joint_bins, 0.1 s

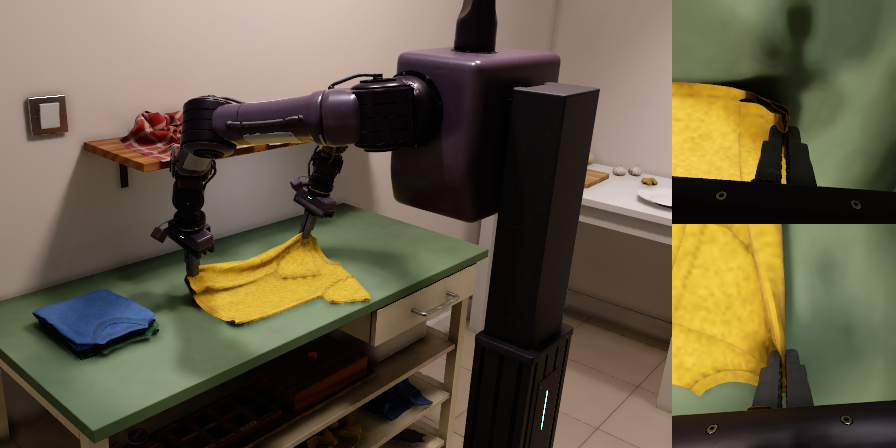R joints 84 26 -118 60 -44 10 41, 636 -184 856, 20 17 -96, 98 -1 20, 4. L joints 81 28 -113 60 -47 7 37, 635 187 856, 21 -17 -96, 98 2 21, 4. Torso joints 807. Base. Camera -581 1054 1492, 63 -70 -33, -74 -68 4

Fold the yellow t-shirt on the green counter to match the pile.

127 127 128 126 128 128 128 1 127 126 128 125 128 129 127 3 128 128 128 128
